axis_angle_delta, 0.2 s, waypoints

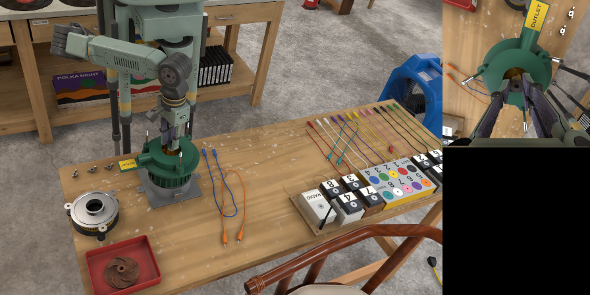R 554 -113 190, 1 0 -100, -96 -28 -1, 23. Base. Camera 1357 -429 998, -62 38 -69, 41 90 13

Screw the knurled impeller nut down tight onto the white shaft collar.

position: -0.1 -0.1 0.0; rotation: 0.00 0.02 -1.00 31.0; gripper: 1.4
base: 0.0 0.0 0.0
